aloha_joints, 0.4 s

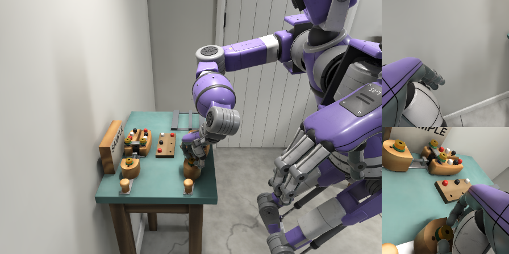R joints 111 -3 -102 94 -117 112 -30, 438 63 46, -1 0 -100, 60 -80 -1, 13, tips 18 27 106, 17 66 107, 6 44 74, -10 40 66. L joints 130 120 -55 129 101 -92 21, 269 441 331, -1 0 -100, -98 -18 1, 96, tips 15 12 123, 21 -106 124, 4 -106 125, -13 -107 122. Torso joints 373. Base. Camera 438 709 573, 1 -85 -52, -100 -1 0
[2.272, 2.096, -0.963, 2.250, 1.767, -1.603, 0.366, 1.00, 0.015, 0.012, 0.123, 0.021, -0.106, 0.124, 0.004, -0.106, 0.125, -0.013, -0.107, 0.122, 1.944, -0.058, -1.777, 1.642, -2.050, 1.956, -0.519, 0.14, 0.018, 0.027, 0.106, 0.017, 0.066, 0.107, 0.006, 0.044, 0.074, -0.010, 0.040, 0.066, 0.373, 0.000, 0.000, 0.000]

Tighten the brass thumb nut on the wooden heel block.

[2.271, 2.097, -0.967, 2.253, 1.765, -1.600, 0.367, 1.00, 0.015, 0.012, 0.123, 0.021, -0.106, 0.124, 0.004, -0.106, 0.125, -0.013, -0.107, 0.122, 2.057, 0.167, -1.911, 1.987, -2.360, 1.525, -1.129, 0.13, 0.018, 0.027, 0.106, 0.017, 0.066, 0.108, 0.006, 0.044, 0.074, -0.010, 0.040, 0.066, 0.374, 0.000, 0.000, 0.000]
